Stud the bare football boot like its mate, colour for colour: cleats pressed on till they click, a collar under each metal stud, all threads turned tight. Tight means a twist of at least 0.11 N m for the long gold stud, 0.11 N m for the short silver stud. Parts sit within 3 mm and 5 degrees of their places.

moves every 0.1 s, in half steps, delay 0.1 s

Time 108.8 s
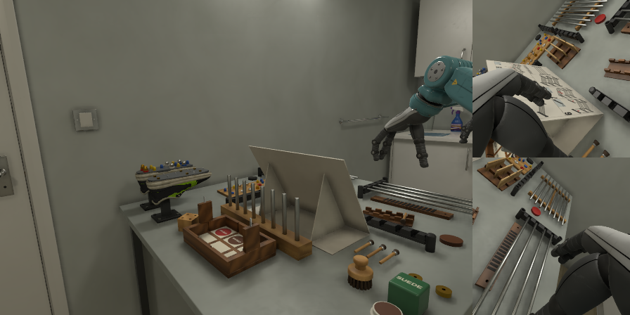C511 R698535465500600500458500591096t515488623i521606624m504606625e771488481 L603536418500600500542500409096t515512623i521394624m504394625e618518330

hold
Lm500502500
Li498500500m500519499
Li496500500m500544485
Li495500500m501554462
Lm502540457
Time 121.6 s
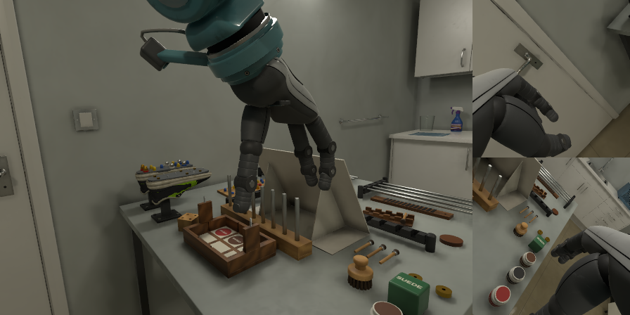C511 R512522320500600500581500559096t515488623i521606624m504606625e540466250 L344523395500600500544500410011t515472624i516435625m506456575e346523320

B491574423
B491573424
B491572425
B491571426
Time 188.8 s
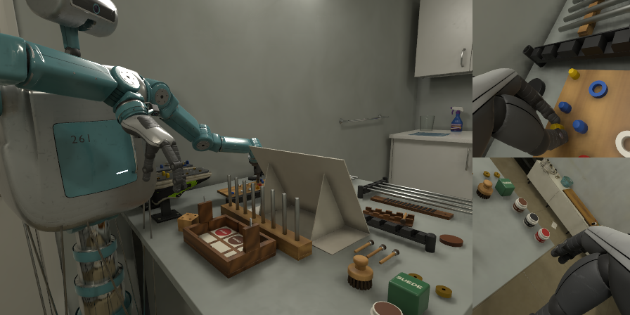C511 R460535383500600500579500438096t515488623i521606624m504606625e403476336 L523596597500600500499500400002t515465624i516441625m506456565e459530538

L498464498500502500500m500501500
L498448494500504500500
L493426487500512500500
L488410479498522500500t500494498
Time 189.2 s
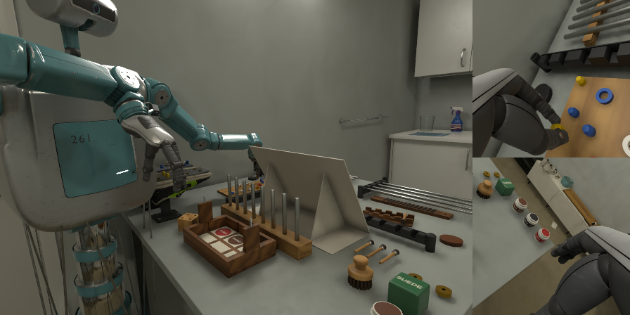C511 R460535383500600500579500438096t515488623i521606624m504606625e403476336 L522588596500600500497500400002t515465625i516441625m506456565e455530540

L484400473498530500500t501493498i501507498
L484394471500534500500t501491497i501508497m500499499e444484531
L484394471500538500500t501490497i501510497
L484394471500538502500t501489496i501510496m500499499
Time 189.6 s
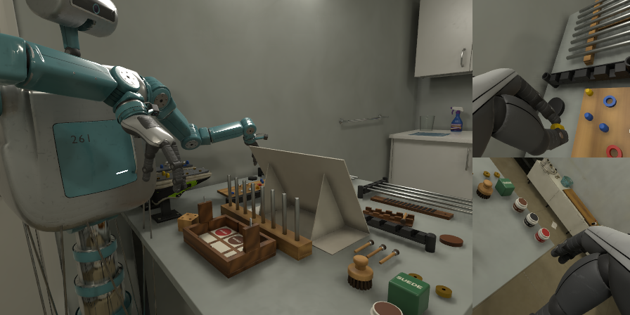C511 R460535383500600500579500438096t515488623i521606624m504606625e403476336 L519568591501600500478500402001t515465624i516442625m506456564e443528546

L482400473498534502500t501488496i502511496m500500499
L484410473498528500500
L486432475498518500500
L488454479500510500500
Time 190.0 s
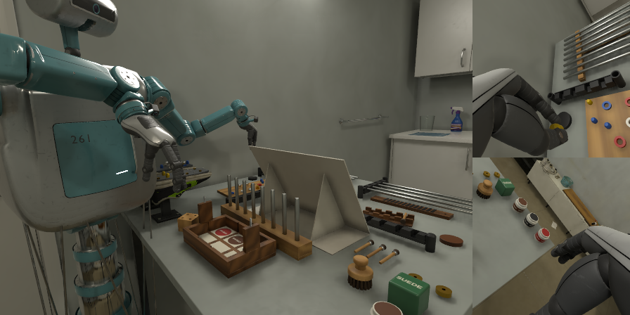C511 R460535383500600500579500438096t515488623i521606624m504606625e403476336 L516547586500600500455500411001t515464624i516442625m506455563e437525550

L495476486t502490497i501509497
Lt501494498i500505498e498492504
Lt501496499i500504499
L500500502m500500501
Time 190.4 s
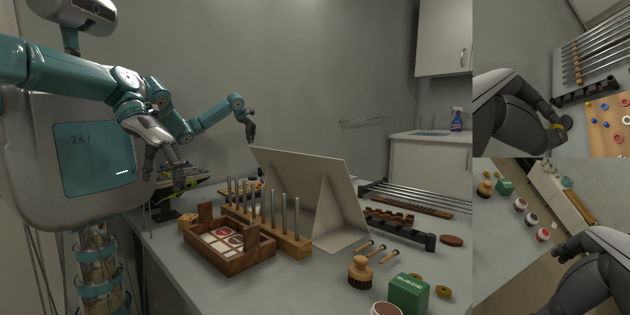C511 R460535383500600500579500438096t515488623i521606624m504606625e403476336 L514541583501600500451500413001t515464624i516442625m506455563e436523551

hold
L500500500m500500502 B501498501
B504491504
B508482509
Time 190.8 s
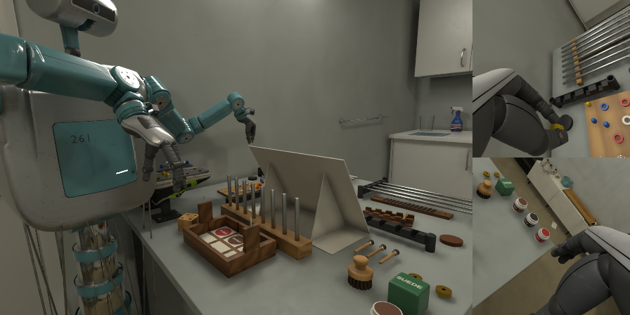C511 R460535383500600500579500438096t515488623i521606624m504606625e403476336 L514541583500600500451500413002t515465624i516441625m506455564e436523551

B512473513
B515464517
B519457521
B522451525
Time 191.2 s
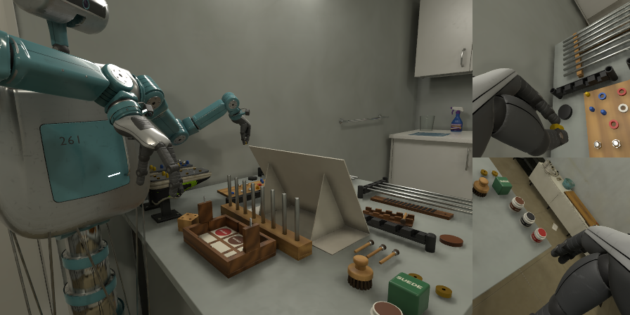C511 R459535374500600500581500441096t515488623i521606624m504606625e404476325 L506541576500600500455500411002t515465624i516441625m506455565e429523541

B525446527
B526442528
B527439530
B528438531
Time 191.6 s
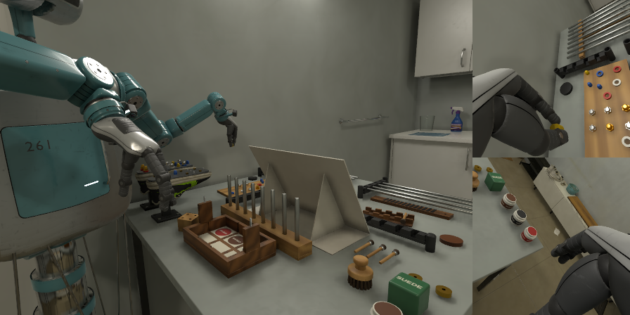C511 R459535356500600500585500448096t515488623i521606624m504606625e408476302 L489541561501600500462500408002t515465624i516441625m506455565e415523520

B528439530
B527442529
B525445527
B523449525
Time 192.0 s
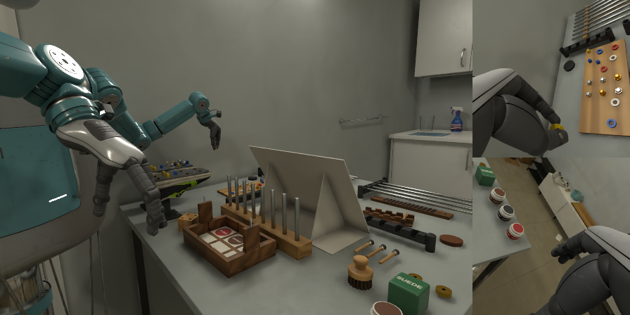C511 R461535334500600500590500456096t515488623i521606624m504606625e414476277 L472541541501600500471500404002t515465624i516441625m506455565e402523494

B520455522
B516463519
B513471515
B509479511
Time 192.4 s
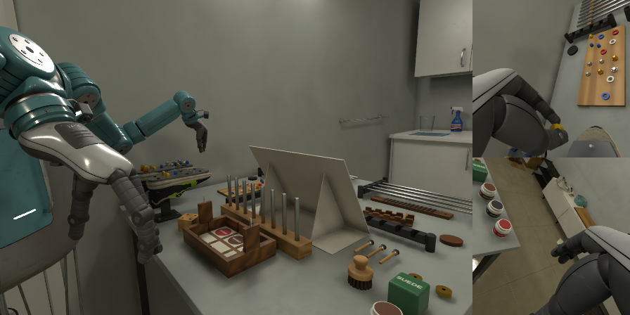C511 R463535318500600500593500462096t515488623i521606624m504606625e421476258 L460541525501600500477500403002t515465624i516441625m506455565e393523474

B505488506
hold
hold
L497510486500494500500 B500500500
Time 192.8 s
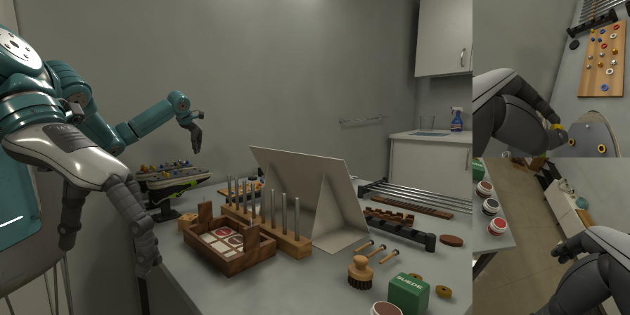C511 R464535314500600500593500464096t515488623i521606624m504606625e423476252 L456541521501600500480500402002t515465624i516441625m506455565e391523468

L493516462500486500500
L489526445500478500500
L489536445498474502500
L493542462498480502500
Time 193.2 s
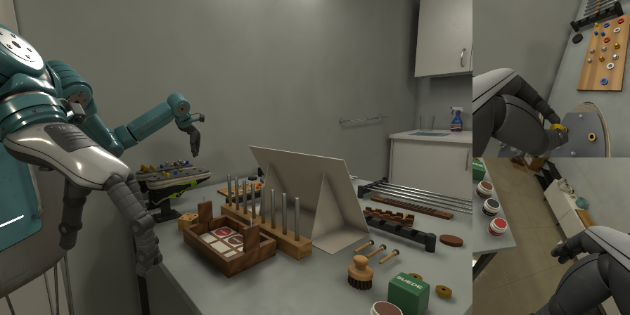C511 R464535314500600500593500464096t515488623i521606624m504606625e423476252 L455544515501600500488501401002t515465624i516441625m506455565e390526466

L499540482500490500500
L500526494
hold
hold
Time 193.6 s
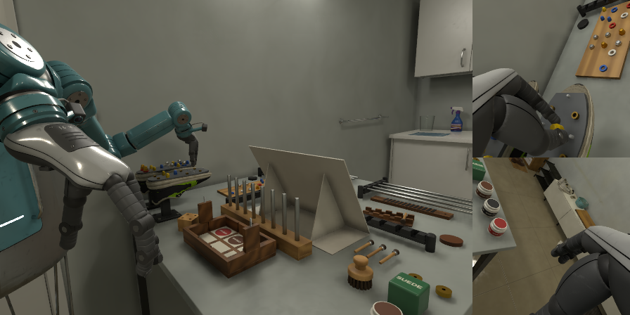C511 R464535314500600500593500464096t515488623i521606624m504606625e423476252 L454551509500600500498500400002t515465624i516441625m506455565e389530462

hold
L504512500
L506524498
L504524498
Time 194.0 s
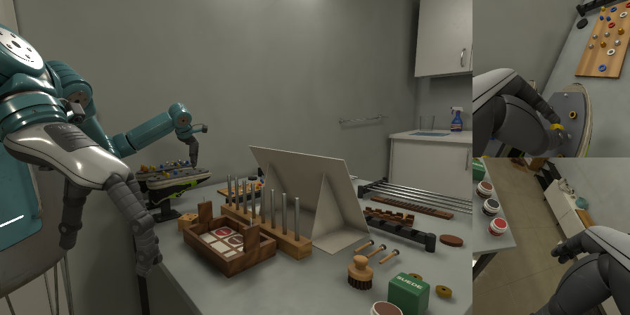C511 R464535314500600500593500464096t515488623i521606624m504606625e423476252 L455553509500600500498500400002t515465624i516441625m506455565e389530462

L502518500
L500512500e496498500
L500510500
L500506500
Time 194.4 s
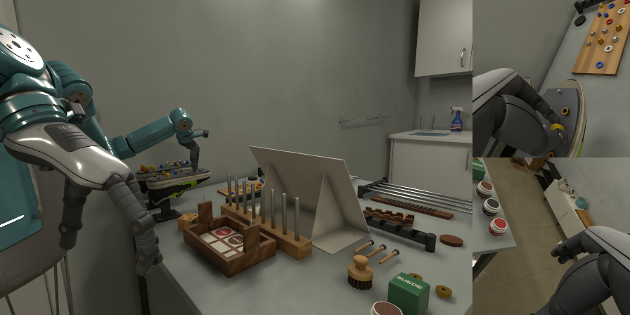C511 R464535314500600500593500464096t515488623i521606624m504606625e423476252 L455557509500600500498500400002t515465624i516441625m506455565e388531461

L500506500
L500506500t501495499i501506498
Lt501497499i501503499
Lt500499500i500501500
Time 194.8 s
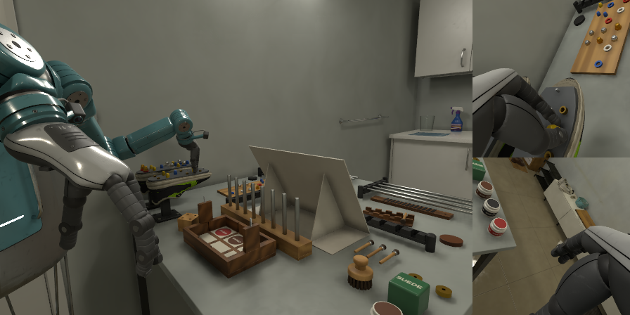C511 R464535314500600500593500464096t515488623i521606624m504606625e423476252 L455558509500600500498500400000t516464624i516443625m506455565e388532461

Lt499501500i499499500
Lt499502500i499498500
Lt500502500i500497500
Lt500503500i500497500
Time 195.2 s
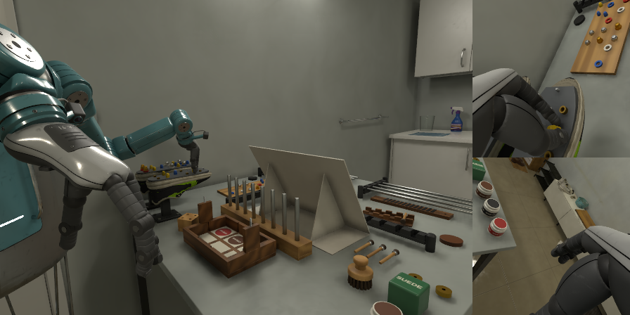C511 R464535314500600500593500464096t515488623i521606624m504606625e423476252 L455558509500600500498500400002t516465624i516442625m506455565e388532461

Lt500503500i500497500
Li500497500m500500502
Lt499502500i499497500m500501505
Lm500500504
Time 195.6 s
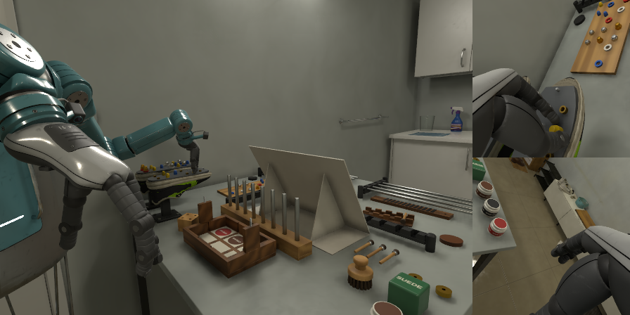C511 R464535314500600500593500464096t515488623i521606624m504606625e423476252 L455558509500600500498500400007t515468624i516438625m506455566e388532461

Lt500501500m500500502
L500490502t500501500m500500502
L500480502m500500502
L499474506m500500502
